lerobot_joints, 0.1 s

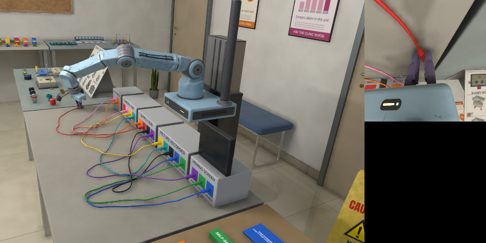R joints 0 76 -42 54 8 86 106, 673 -195 15, -24 -8 -97, 30 -95 0, 11. Torso joints 559. Base. Camera 1017 1550 630, -47 -80 -37, -87 48 7
{"j1.pos": -0.4, "j2.pos": 75.9, "j3.pos": -41.6, "j4.pos": 54.3, "j5.pos": 8.5, "j6.pos": 86.3, "j7.pos": 105.6, "grip.pos": 16, "t1.pos": 559.2, "forward.pos": 0.0, "left.pos": 0.0, "turn_left.pos": 0.0}

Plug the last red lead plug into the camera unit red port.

{"j1.pos": -0.5, "j2.pos": 75.6, "j3.pos": -41.7, "j4.pos": 54.4, "j5.pos": 8.3, "j6.pos": 86.4, "j7.pos": 105.5, "grip.pos": 0, "t1.pos": 559.3, "forward.pos": 0.0, "left.pos": 0.0, "turn_left.pos": 0.0}
